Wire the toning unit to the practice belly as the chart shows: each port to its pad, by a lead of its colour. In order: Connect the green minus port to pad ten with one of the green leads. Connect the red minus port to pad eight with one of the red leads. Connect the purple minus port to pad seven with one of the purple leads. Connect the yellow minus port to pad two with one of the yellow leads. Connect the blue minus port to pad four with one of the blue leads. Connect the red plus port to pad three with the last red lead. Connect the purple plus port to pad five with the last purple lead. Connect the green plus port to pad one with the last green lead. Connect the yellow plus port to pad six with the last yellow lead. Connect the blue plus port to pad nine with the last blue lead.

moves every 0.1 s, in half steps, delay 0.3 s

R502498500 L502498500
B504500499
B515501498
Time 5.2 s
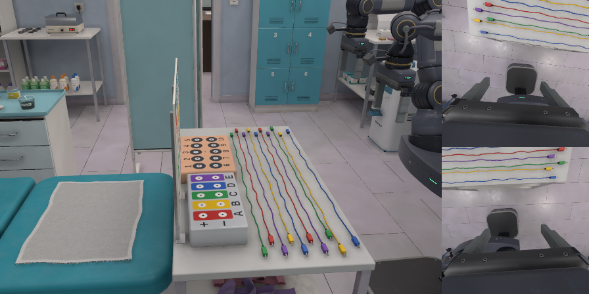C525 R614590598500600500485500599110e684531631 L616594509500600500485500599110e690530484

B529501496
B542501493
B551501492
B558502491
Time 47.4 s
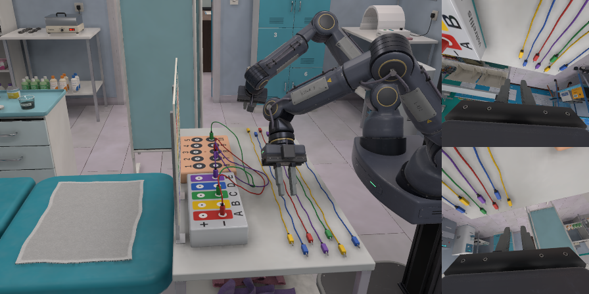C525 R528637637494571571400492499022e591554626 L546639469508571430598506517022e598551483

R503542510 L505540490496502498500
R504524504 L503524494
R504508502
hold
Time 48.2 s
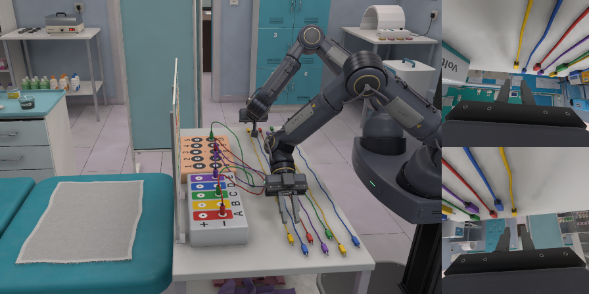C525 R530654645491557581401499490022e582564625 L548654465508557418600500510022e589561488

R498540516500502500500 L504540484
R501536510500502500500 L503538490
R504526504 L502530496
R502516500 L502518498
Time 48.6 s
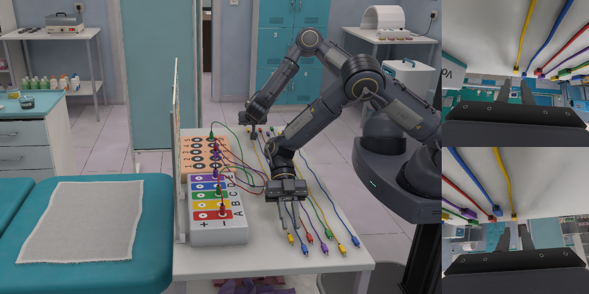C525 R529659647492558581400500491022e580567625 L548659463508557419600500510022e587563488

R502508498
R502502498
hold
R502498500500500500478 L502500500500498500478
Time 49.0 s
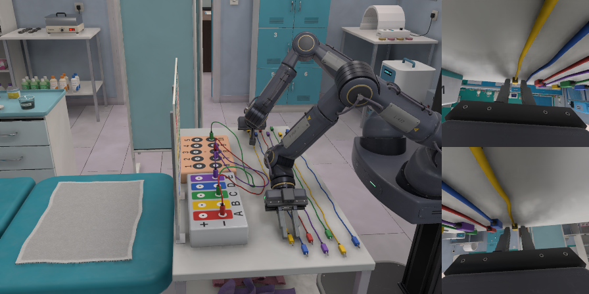C525 R529664648493557582400500492022e578571625 L549665462508557418600500510022e585567488

hold
hold
L502498498
hold
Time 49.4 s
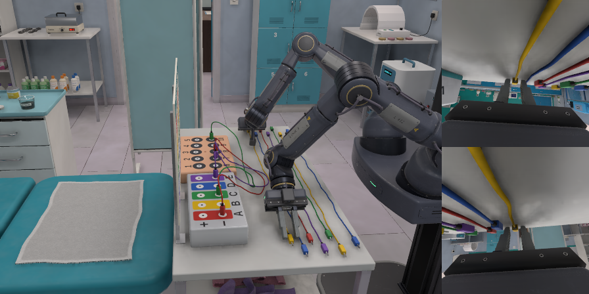C525 R529665648493557582400500492021e578571625 L549665462509557419599500511022e584567488

hold
hold
hold
R499474486 L499480506
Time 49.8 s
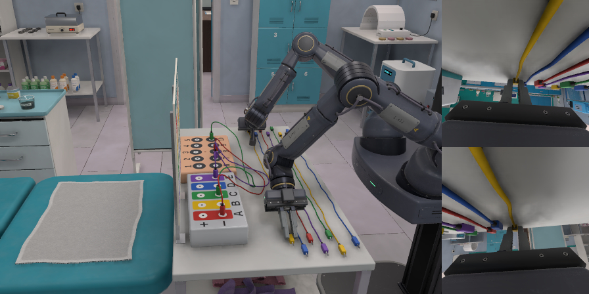C525 R529665648493558582400500492011e578571625 L549665462509557419599500511011e584567488

R497448472498502502500e515474495 L497460514502500502500
R492430457487506505500e524462500 L492442519511494509500
R485424446477510508500e528458501 L488434521521488514500
R472422435467514511500e526464500 L480430520530482521500
R463428426460518514500e520474502 L472430519536478526500
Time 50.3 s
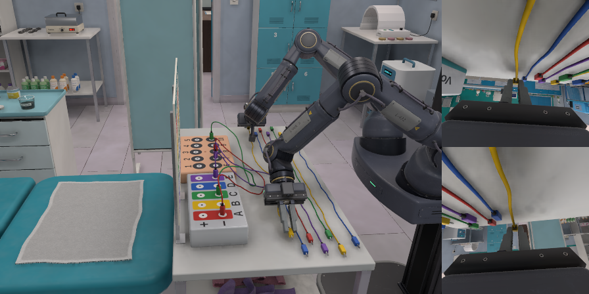C525 R529658644493559580400499493011e579568624 L548659464508559420599501511011e586565488

R457436422456520516500 L466430517538478526500
R453442421456520516500 L460432514538478526500
R450448417456520516500 L452434514540476528500
R448454415456520518500 L449440513540476528500
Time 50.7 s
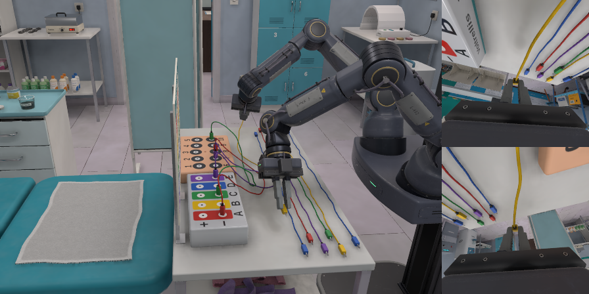C525 R522641629495577563401489506011e585560625 L542644468507577437596513527011e596554481

R446460412456518518500 L445444513540478528500
R444464412456518518500 L440448514538478528500
R440468412456520516500 L436454514538476528500e501514472
R440472412456520516500 L434464516540478528500
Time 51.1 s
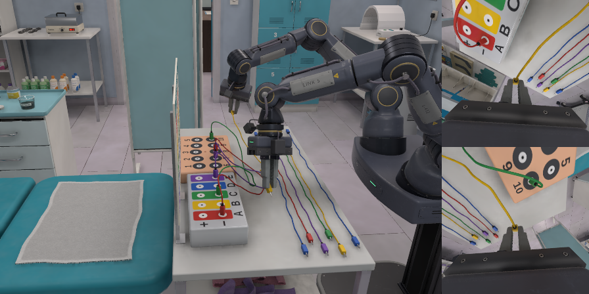C525 R510631611492593535405482526011e585560623 L532630472499593463586520548011e603549474

R439480408454520518500 L428472517540478528500
R440486410456518518500 L428482521538478528500
R438494410456518518500e471542485 L427500523540476528500
R438504410456520518500 L430520521540476528500
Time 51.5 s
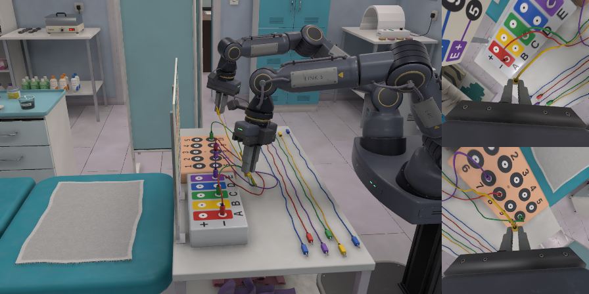C525 R497624591484599505412484545011e580565619 L517621475483598490571519567011e604551468

R440524416456520518500 L442544519537478530500
R444544418456518518500 L458562514538478528500
R462568438464514515500 L485574511530482521500
R480584456477510510500 L505576509521488516500
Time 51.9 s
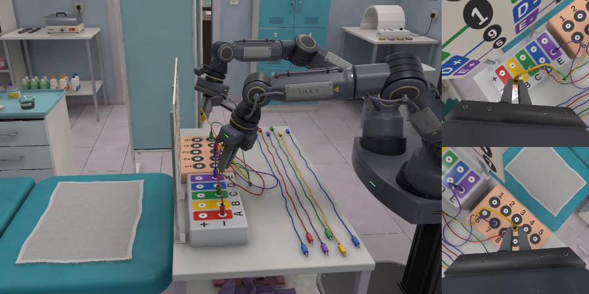C525 R483624571470592476422491562011e574572615 L501623480463592513555510583011e600557464

R506578478489506505500 L521562508511494509500
R525562492 L528544505
R530542503 L528528505
R526524504 L522516502
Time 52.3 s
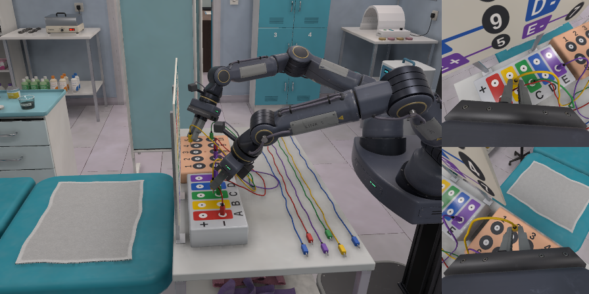C525 R475639559460582460429500570011e570582616 L498638482448582525543500590011e601562456

R516510502
hold
hold
hold
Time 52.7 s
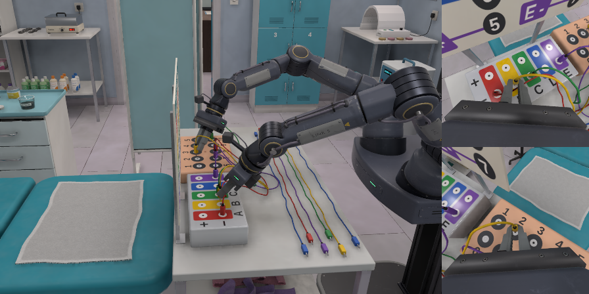C525 R480647559459582460429500571011e571583620 L502644482448582525543500590011e602562454

hold
hold
R504504502 L504504502
R506510505498500500500 L504508502
R506512505 L502510502
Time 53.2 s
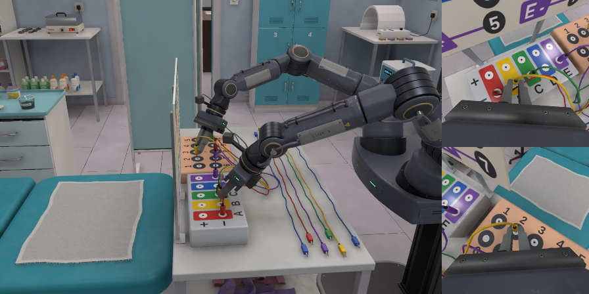C525 R480648559459582460429500571011e571583621 L502644482448582525543500590011e602562454

R504512502 L502510500
R504512500 L502512498
R504510502 L504514498
R504510502
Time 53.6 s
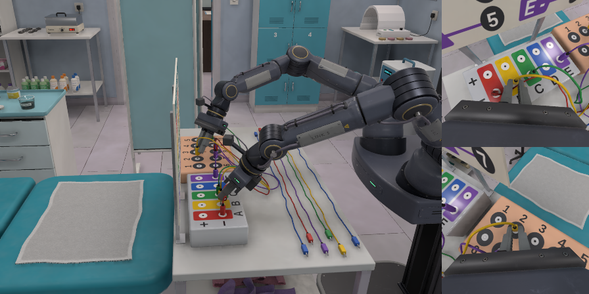C525 R481650559459582459429500571011e571583622 L502646483448582525543500590011e602562454

hold
L504506502498502498500
hold
hold
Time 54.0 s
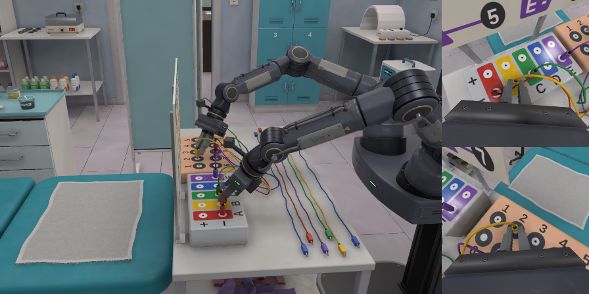C525 R481651559459581458429500571011e571584622 L502647482447581525543500590011e602563453

R504512500 L504512502
R504520500 L504522502
R504528502 L504528502
R504532502e494524501 L504530502
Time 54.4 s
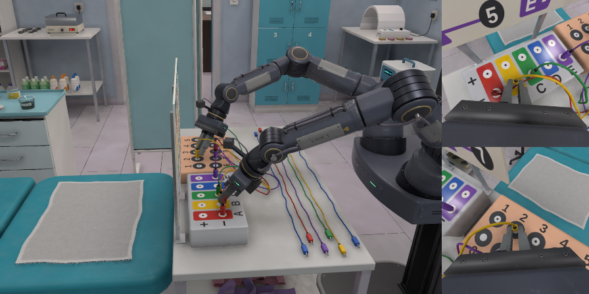C525 R481652559459581458429500571011e571584622 L502648482448582525544501590011e601563453

R504530502 L504528502
hold
hold
R504512502 L504512502
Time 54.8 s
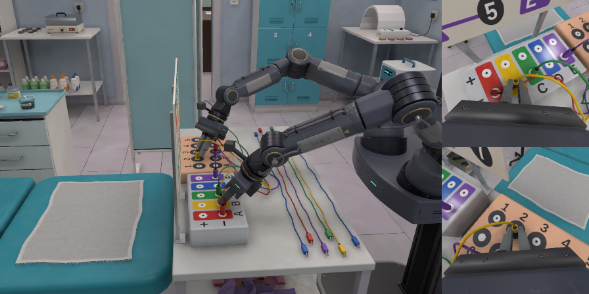C525 R481653559458580458429500571011e570586623 L502649482446581525544501590011e601564453

R502500500 L502500502
R502496500 L502498502
R502494500 L502496502
L502494502
hold
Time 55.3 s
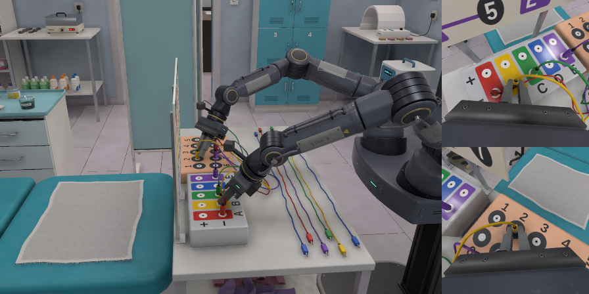C525 R481653559459581458429500571011e570586622 L502649482448581525544500590011e601564453

hold
R502494500500500502511 L502494502500500502511
hold
L502494502502500500500
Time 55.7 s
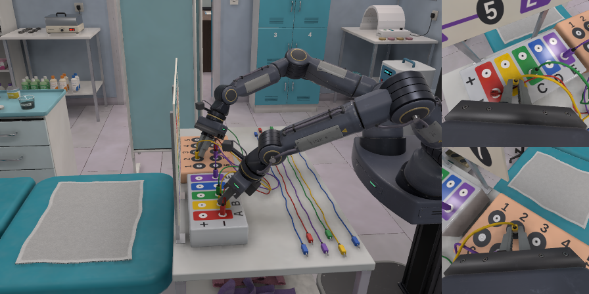C525 R481653559460582459429501571011e570586622 L502649482449582525544500590011e601564453

hold
hold
R504502502
R509492507 L508494497
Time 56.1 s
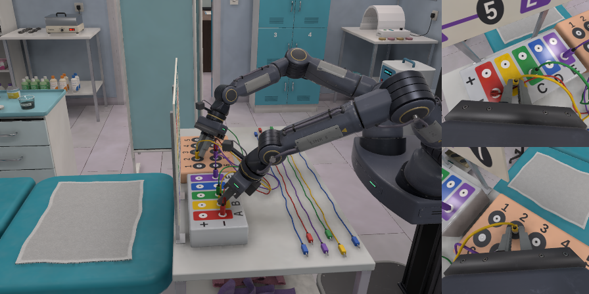C525 R481652559459582459429500571021e571586622 L502649482449582525544500590015e601564453

R519468516 L517476492
R529444529504498498500 L529456487494502497500
R538428540515494495500 L538444482487506493500
R544424546525488490500 L540436480479514486500
